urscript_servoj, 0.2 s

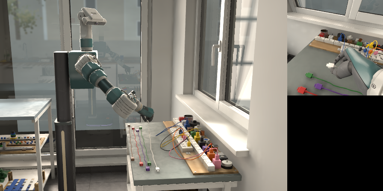R joints 48 42 -89 125 4 -62 111, 426 33 890, 8 49 -87, 100 -7 5, 4, tips 16 33 124, 16 61 125, 6 45 63, -10 42 57, -22 41 52. Torso joints 767. Base. Camera 187 -1806 1434, 11 97 -20, 99 -11 1
servoj([0.8292, 0.7417, -1.5569, 2.1735, 0.0636, -1.0770, 1.9305])
rq_move(243)
set_thumb([0.016, 0.033, 0.124])
set_index([0.016, 0.061, 0.125])
set_middle([0.006, 0.045, 0.063])
set_ring([-0.010, 0.042, 0.057])
set_little([-0.022, 0.041, 0.052])
set_torso([0.767])
set_base([0.000, 0.000, 0.0000])

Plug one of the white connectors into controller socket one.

servoj([0.9736, 0.6741, -1.5700, 2.1701, 0.2455, -1.2570, 1.8061])
rq_move(255)
set_thumb([0.017, 0.042, 0.122])
set_index([0.017, 0.052, 0.123])
set_ring([-0.011, 0.043, 0.056])
set_little([-0.022, 0.042, 0.052])
set_base([0.000, 0.000, -0.0001])
